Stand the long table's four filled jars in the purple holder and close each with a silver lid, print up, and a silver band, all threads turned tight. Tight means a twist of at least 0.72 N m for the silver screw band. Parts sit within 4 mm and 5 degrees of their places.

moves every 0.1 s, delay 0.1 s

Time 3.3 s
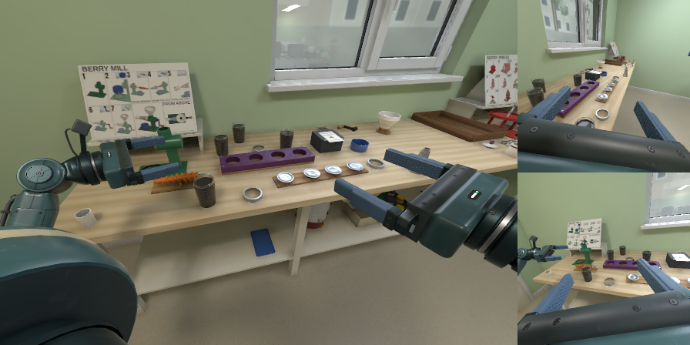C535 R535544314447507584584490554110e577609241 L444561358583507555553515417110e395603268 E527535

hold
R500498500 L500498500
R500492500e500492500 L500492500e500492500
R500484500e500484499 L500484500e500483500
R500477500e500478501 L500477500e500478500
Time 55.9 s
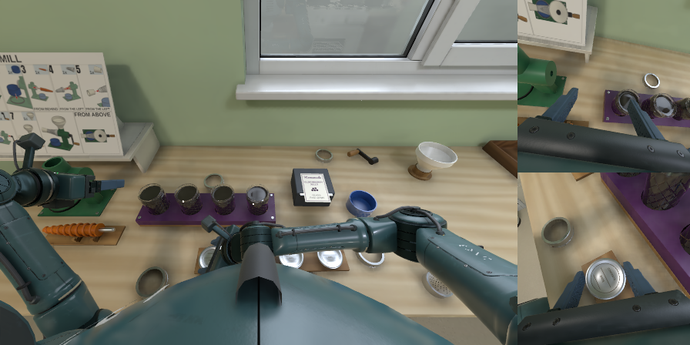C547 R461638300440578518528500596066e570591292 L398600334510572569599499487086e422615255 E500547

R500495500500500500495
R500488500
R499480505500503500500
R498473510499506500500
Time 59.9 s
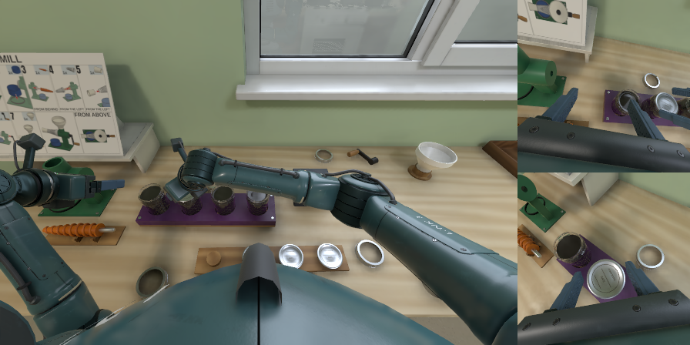C547 R441615340453578541565500576078e541578303 L398600334510572569599499487086e422615255 E500547

hold
hold
R502495499
R505489496
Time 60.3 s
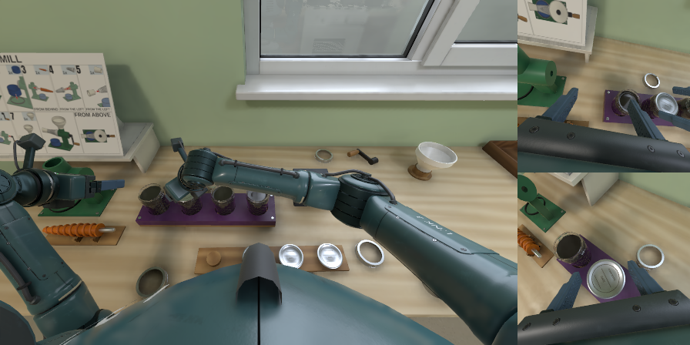C547 R441615340453578541565500576080e541578303 L398600334510572569599499487086e422615255 E500547

R513485490500499500500
R523485483500498500506e524502502
R533492476499497500500e534507499
R539500471499496499500e541509495
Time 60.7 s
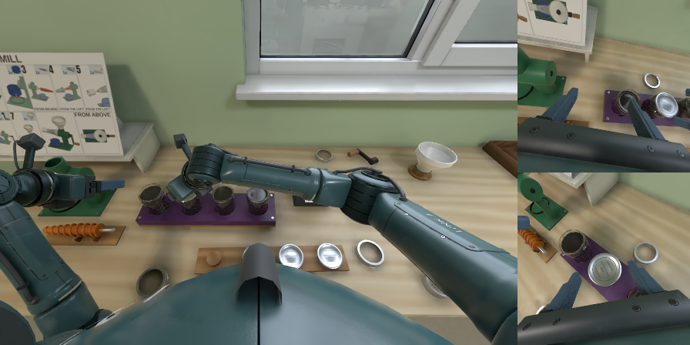C547 R447609336452578540564500577085e547577304 L398600334510572569599499487086e422615255 E500547

R541505470500495499500
R542506469500495499500
R543507469499495499500
R542507468499495499500
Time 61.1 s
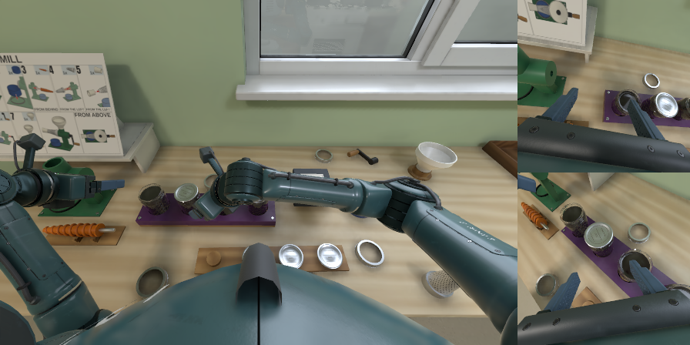C547 R464610323450579537559499581086e566581301 L398600334510572569599499487086e422615255 E500547

R542507468499495499500
R542507469499496500500
R543508469499496499500
R541509470499495499500e544498472
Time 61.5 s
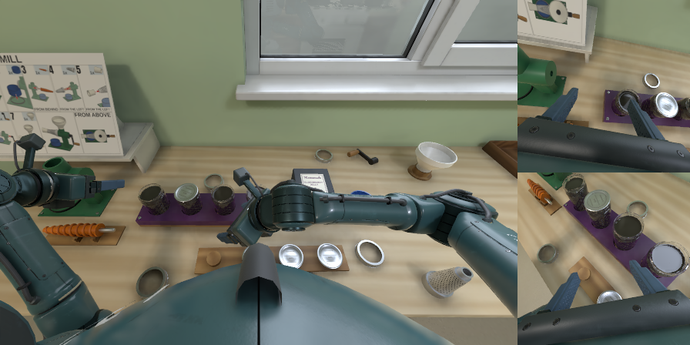C547 R482613310448579533553500585086e585581293 L398600334510572569599499487086e423615255 E500547

R536515473500495499500
R528523479500496499500
R513526489499497499500
R499524498499498500500
